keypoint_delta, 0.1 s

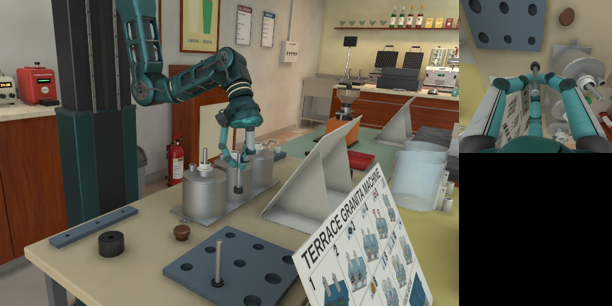R 38 256 763, 1 100 -1, -47 1 88, 6, tips 0 -12 152, 10 6 153, -10 6 152. Base. Camera 1246, 1 29 96, 100 -5 0

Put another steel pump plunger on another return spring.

R499483551497500509501500496t500513493i483490489m516491490 B500500500
